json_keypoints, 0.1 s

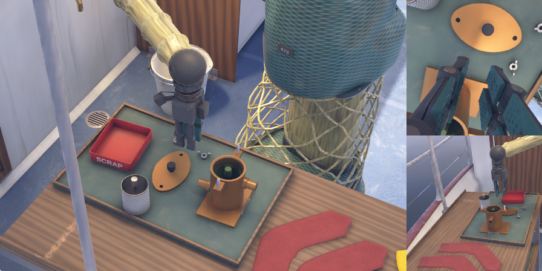R 738 82 1021, 0 1 -100, -95 -31 -1, 25. Camera 1635 904 2259, -53 -46 -71, -66 75 1
{"arm": {"points": [737.3, 80.2, 1141.2, 759.1, 88.6, 1021.4, 716.3, 74.6, 1021.1]}}

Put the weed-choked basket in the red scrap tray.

{"arm": {"points": [731.2, 140.9, 1166.0, 752.2, 148.4, 1046.0, 709.2, 134.9, 1046.1]}}
